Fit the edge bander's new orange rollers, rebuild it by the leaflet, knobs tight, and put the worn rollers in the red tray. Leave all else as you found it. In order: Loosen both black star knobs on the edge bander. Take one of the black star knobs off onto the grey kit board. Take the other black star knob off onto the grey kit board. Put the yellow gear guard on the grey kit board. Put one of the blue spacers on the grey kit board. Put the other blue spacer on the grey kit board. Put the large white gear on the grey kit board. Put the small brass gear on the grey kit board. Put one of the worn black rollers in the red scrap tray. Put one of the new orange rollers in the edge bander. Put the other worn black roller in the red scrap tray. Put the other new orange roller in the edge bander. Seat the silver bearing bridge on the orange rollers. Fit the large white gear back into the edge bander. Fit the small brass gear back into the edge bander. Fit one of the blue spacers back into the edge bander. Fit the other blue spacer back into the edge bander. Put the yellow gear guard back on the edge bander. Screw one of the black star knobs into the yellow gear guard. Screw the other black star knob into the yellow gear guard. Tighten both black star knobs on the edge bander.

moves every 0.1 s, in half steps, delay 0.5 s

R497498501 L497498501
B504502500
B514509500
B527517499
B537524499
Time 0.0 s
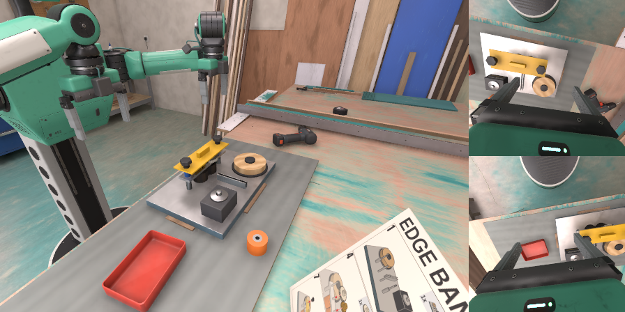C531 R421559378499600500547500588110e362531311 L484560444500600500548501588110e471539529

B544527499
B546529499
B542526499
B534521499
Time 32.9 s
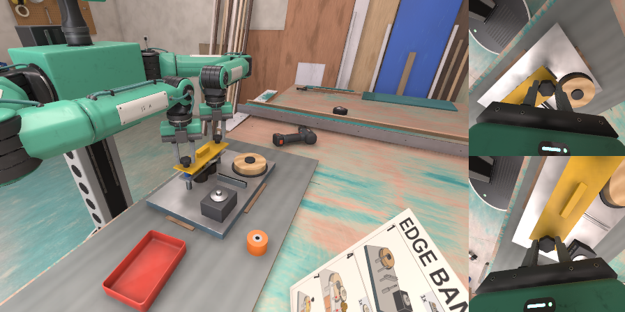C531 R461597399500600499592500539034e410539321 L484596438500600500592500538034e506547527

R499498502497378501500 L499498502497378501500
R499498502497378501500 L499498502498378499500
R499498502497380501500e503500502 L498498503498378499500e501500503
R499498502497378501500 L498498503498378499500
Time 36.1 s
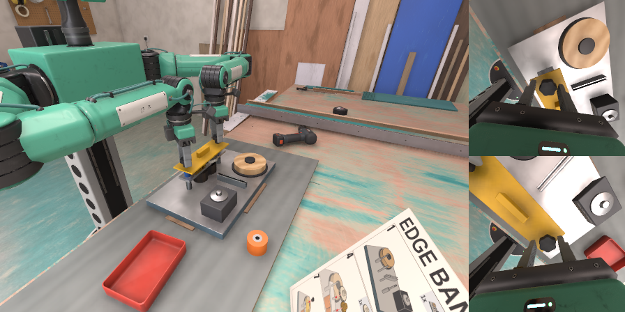C531 R461596399500600500527500404045e410542321 L484595438500600500527500404045e506546527

R497498501500622500500 L497498501500622500500
R497498501500622500500e500494500 L497498501500622500500
R497500501500622500500 L497500501500622500500
R498498499498622499500 L500498500500622500500e501498503
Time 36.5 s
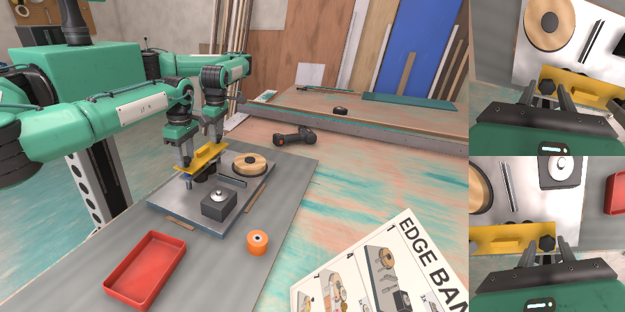C531 R461596399500600500443500418045e410542321 L484595438500600500443500418045e506546527

R497498501500622500500 L500498500500622500500
R497498501501622498500 L497498501500622500500
R497500501501622498500e498498499 L497498501500622500500
R498498499500624500500 L497498501500624500500
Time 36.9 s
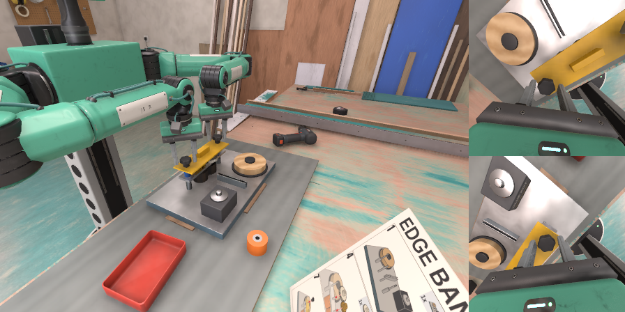C531 R461596399500600500400500493045e410541321 L484595438500600500400500493045e506547527

R498498499500624500500 L497498501500622500500
R497498501500622500500 L497498501502622501500e501496498
R497500501500622500500 L498498499502622501500
R497498501500622500500e500492500 L498498499500622500500
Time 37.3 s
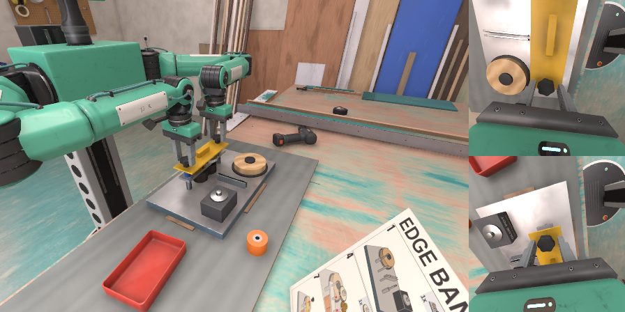C531 R461596399500600500431500572045e409540321 L484595438500600500431500573045e506546527

R497498501501618498500 L497500501500618500500
R497498501501590498500 L497498501500590500500
R498498499500558500460 L497498501500558500460
R498498499500528500460 L498498499500528500460
